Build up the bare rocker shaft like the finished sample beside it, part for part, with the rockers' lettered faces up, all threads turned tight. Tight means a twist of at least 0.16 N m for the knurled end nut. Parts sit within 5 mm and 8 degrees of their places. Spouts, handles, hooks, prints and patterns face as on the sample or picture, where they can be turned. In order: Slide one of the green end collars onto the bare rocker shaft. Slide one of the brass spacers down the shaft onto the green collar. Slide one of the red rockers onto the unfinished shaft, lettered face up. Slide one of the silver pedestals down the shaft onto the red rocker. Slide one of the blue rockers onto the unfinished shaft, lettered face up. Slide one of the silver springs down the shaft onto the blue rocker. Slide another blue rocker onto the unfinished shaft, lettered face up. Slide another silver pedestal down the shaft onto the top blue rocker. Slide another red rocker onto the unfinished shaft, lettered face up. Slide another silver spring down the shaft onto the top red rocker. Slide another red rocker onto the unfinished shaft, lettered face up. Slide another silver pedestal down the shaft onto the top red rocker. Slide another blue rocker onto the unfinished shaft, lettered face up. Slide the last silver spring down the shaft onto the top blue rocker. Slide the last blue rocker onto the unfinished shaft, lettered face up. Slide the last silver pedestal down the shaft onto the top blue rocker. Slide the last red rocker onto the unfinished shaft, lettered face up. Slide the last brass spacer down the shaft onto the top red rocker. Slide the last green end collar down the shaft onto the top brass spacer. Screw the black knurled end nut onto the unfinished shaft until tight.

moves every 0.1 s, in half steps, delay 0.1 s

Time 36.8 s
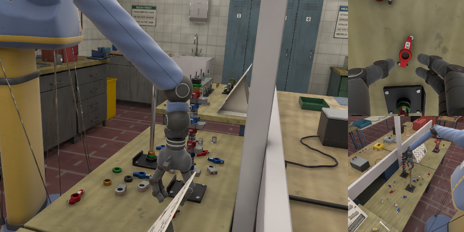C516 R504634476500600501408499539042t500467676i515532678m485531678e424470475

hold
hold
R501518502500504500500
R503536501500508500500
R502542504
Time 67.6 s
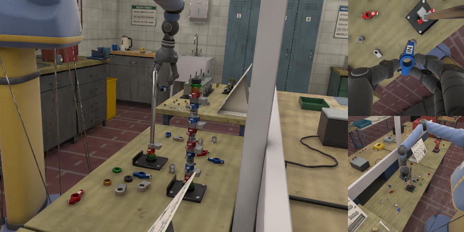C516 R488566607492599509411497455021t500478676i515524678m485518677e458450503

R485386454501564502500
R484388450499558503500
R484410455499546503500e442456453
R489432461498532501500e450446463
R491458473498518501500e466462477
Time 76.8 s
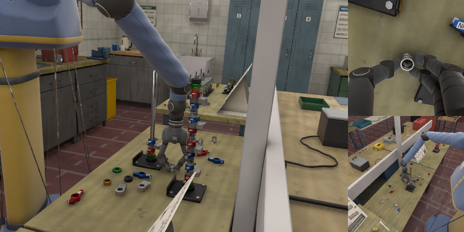C516 R505643556500600500400500508020t500478677i515522679m485518678e450481499

hold
Rt500506498
hold
R498496501
R498490501
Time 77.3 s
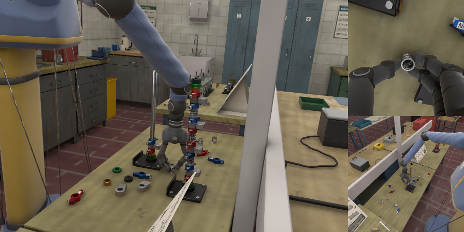C516 R505643556500600500400500508017t500480676i515523679m485515677e450481499

R499478503
R499460503
R500440504
R500412509500502500500e491452478
R501388515e494440479
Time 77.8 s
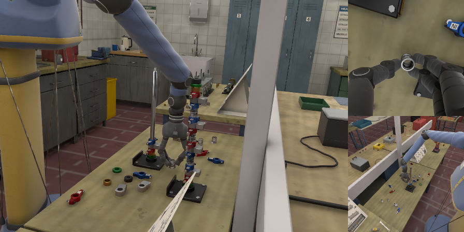C516 R505636556500600500400500508017t500480676i515523679m485515677e449477497

R505372518500504500500e490434476
R504368521e493436481
R505366522498504501500t500505499i500491497e495438487
R506366524499504503500e498438492
R506364526499504503500e500436496
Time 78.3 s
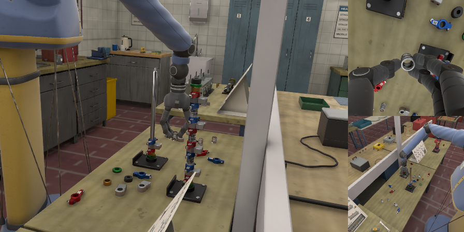C516 R506604560501600500401501510017t500480676i515523679m485515677e446460490

R506364526499504503500e500438496
R505366527501504502500
R500364527501504502500e494438496
R489364528499504503500e495436498
R478366531498504501500e493440499
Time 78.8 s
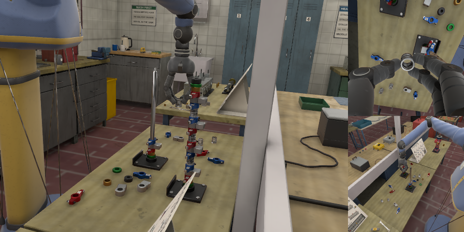C516 R507569566501600501401501514017t500479677i515522679m485515677e443443488

R460372532e487446496
R441382534499502503500e478446489
R425400534
R419414535
R429440532e486452498
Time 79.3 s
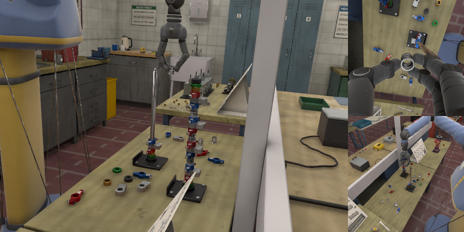C516 R497540573501600500401501516017t500479677i515522679m485515677e439428486

R446464530e493438508
R470480520e497460508
R488492511e497490499
Re495502496
hold
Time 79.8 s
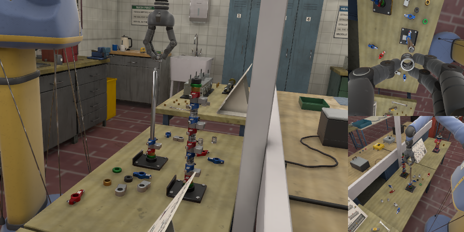C516 R484529579501600500401501516017t500479677i515522679m485515677e437417487

hold
hold
hold
hold
R498496505
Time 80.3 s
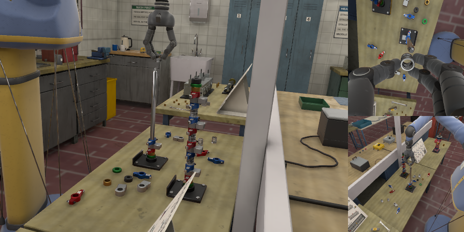C516 R484529579500600500401500516017t500479677i515522679m485515677e437417487

hold
hold
hold
R487506493e486492489
R479512486e477482485
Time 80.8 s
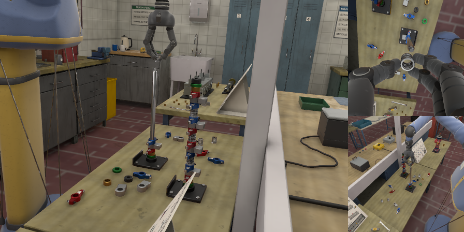C516 R484529579500600500401500516017t500479677i515522679m485515677e437417487

R479514486e481496485
R485512492e486506485
R492514497
R498514501
R499518503
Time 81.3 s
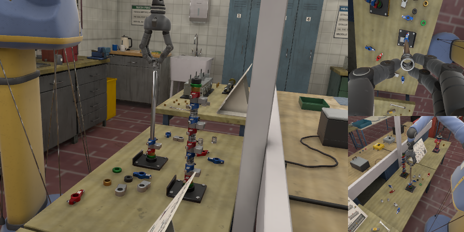C516 R480534576500600500401500516017t500479677i515522679m485515677e434415485

R497522504
R497524504
R496528502
R496546502
R496562502502500499500
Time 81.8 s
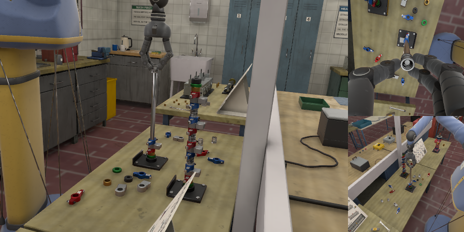C516 R481540576500600500401500516017t500479677i515522679m485515677e436419486

R498558501512500501500
R499540498523500502500i500491497m500501500
R497530495533500503500
R497526495540500504500
R497526495540500504500
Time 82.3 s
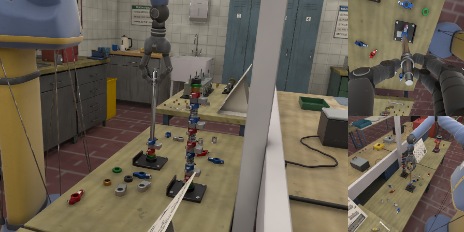C516 R481554576497598517401494516017t500479677i515522678m485516677e429431478

R500528496540502504500
R501530497535502502500
R499532498528500502500i500492498m500498500
R498540501516500501500
R496554502507500501500
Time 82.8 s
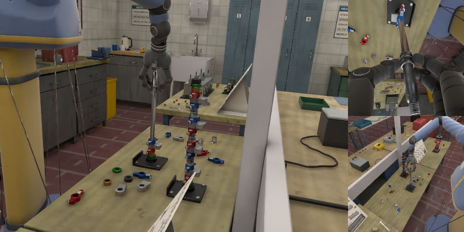C516 R481563575494589545402487513018t500479677i515521678m485517678e413443467

R499576503e519526506
R499596503
R497606504
R496610502
R496612502e531550520
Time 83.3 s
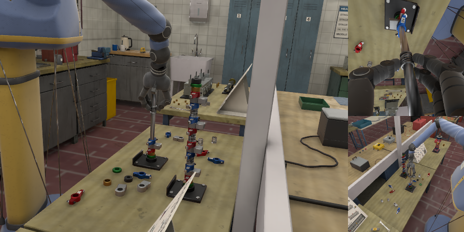C516 R481583575493588547402485513018t500479677i515521678m485517678e419452470

R496610502e535548525
R499590503
R496568502
R496542502
R496520502t500504498i500494498
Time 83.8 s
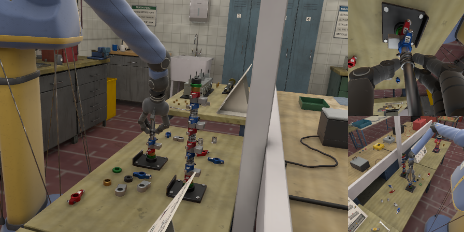C516 R481611575493588547402485512018t500479677i515521678m485517678e426464476

R499506503t500502500i500498500m500499500
Rt500499500i500501500m500501500
Rt500498500i500502500m500503500
Rt500497500i500504500m500504500
Rt500496500i500504500m500505500
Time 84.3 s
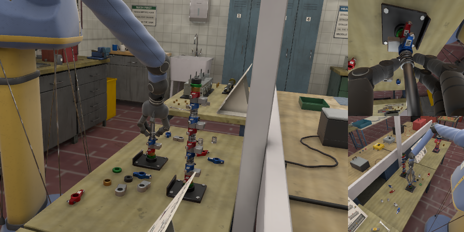C516 R481613575494588547402486513022t500476677i515523678m485519678e427465476

Rt500490500i500511500m500513500
Rt500490500i500509500m500513500
hold
Rt500497499
Ri500500499
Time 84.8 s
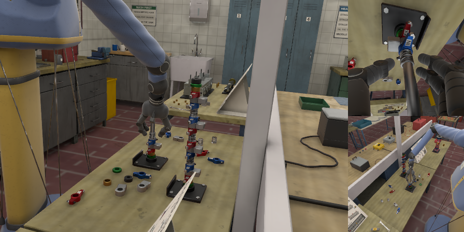C516 R481613575494588547402486513045t500465677i515534679m485533678e427465476

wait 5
R499498498
hold
hold
hold
R493486486497500499500
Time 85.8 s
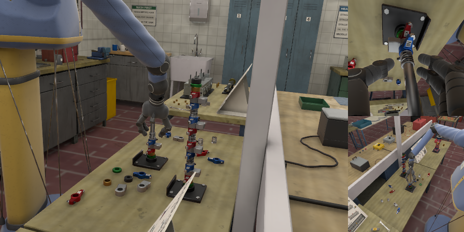C516 R481613575494588547402486513046t500465676i515533678m485534678e427465476

R491476464496502500500
R503482436493510499500e469480478
R523498421487520497500
R557514435482534500500
R587522464479546502500i500501500m500499499
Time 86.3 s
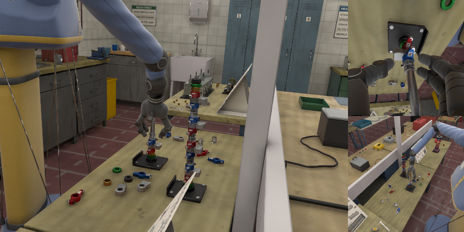C516 R482610565496590543403487518046t500465676i515533678m485534678e420462472

R605524494477554503500t500503499i500498500m500497499e565518543
R606522509475560504500t500502500m500498500e581518558
R601518523476562506500t500502500i500499500m500498500
R596518530478562509500t500505499i500497499m500496499
R594518535480564510500t500500501i500500501m500501500
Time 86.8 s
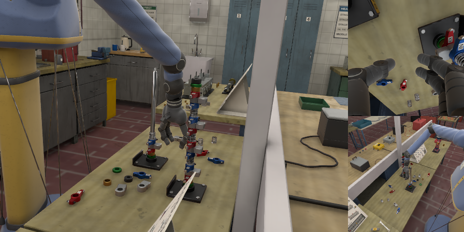C516 R508617559509597522425492566042t500467676i515532678m485531678e436466483

R595518541481564512500t500499501i500500501m500501501e597534603
R595518546484566513500m500502501e599534616
R594520553487564514500t500499500
R594522557490564512500
R593524563493562508500
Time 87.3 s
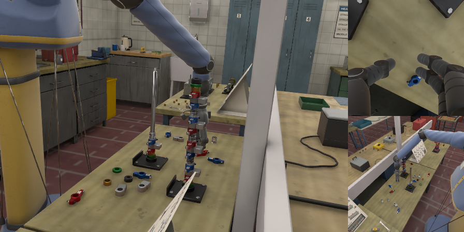C516 R534624568504600504475497597042t500467677i515532678m485532678e460475509

R585528566496558505500
R575530567496550502500
R555532555497538499500
R534526541498524496500
R514516522
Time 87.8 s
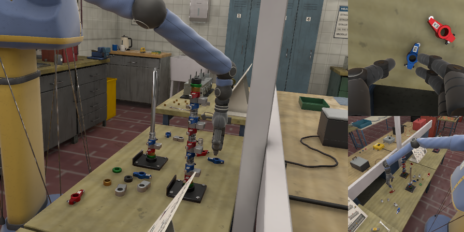C516 R555632583499600500523500597042t500467677i515532678m485532678e473489539

hold
R496498502499500498500
hold
R499500503
R500516504
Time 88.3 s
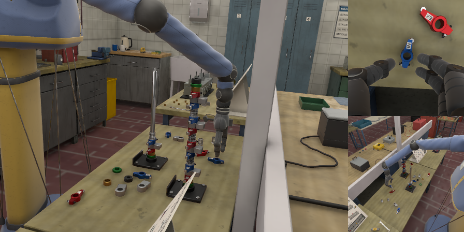C516 R557634586500600500528500596042t500467677i515532678m485532678e474491542

R498534505
R497540504e502528535
R498532501
R498520501
R496512502
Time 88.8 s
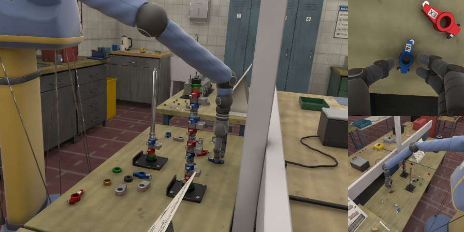C516 R557642586500600500528500596042t500467677i515532678m485532678e474496547

R498504501
hold
hold
Rt500505500i500495500m500495500
Rt500512500i500487500m500488500
Rt500512500i500487500m500488500
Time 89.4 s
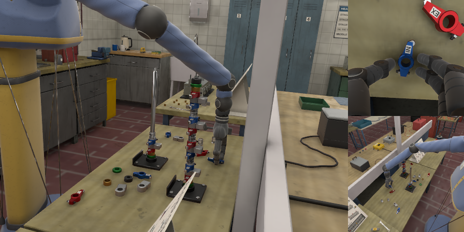C516 R557645586500600500528500596040t500468677i515531678m485531678e474497548

Rt500513500i500487500m500487500
Rt500501499i500498499m500500499
Rt500504497i500495497m500500498
Rt500508495i500492495m500498497
Rt500509496m500496498
